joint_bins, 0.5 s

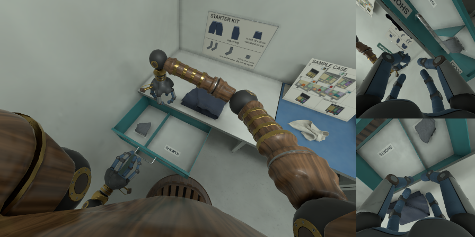R joints 0 65 -72 86 63 -103 84, 607 196 948, 0 1 -100, 100 -9 0, 58, tips 0 -20 179, 33 0 179, 0 57 179, -33 0 179. L joints 11 -60 24 119 126 -57 -119, 256 303 827, 93 -35 -10, -9 4 -100, 57, tips 0 20 179, 32 0 179, 0 -56 179, -33 0 179. Torso joints 355. Base. Head 10 58. Camera 101 14 1585, 52 9 -85, 18 -98 0

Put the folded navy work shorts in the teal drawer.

159 135 114 143 141 134 108 75 128 128 128 128 128 128 128 128 128 128 128 128 117 130 125 165 88 165 179 74 128 128 128 128 128 128 128 128 128 128 128 128 128 128 128 128 128 128
